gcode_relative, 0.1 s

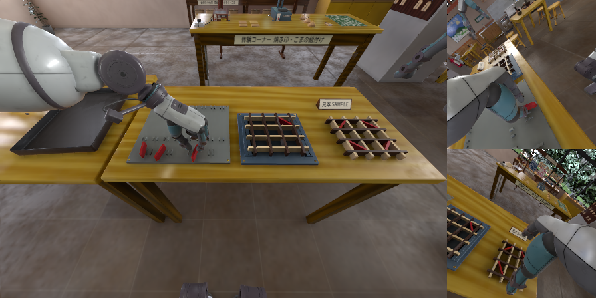R 593 -447 241, 0 0 -100, 100 0 0, 119, tips 21 -14 152, 30 130 154, 6 130 155. L 549 114 46, 1 0 -100, 0 100 0, 3, tips 22 -42 153, 24 -75 155, 9 -55 93. Base. Head 3 52. Camera 251 3 421, 61 3 -79, 4 -100 0

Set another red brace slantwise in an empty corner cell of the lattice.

T2 G91 G1 X-0.1 Y-0.2 Z-5.1 A0.0 B0.0 C0.0 S3.3
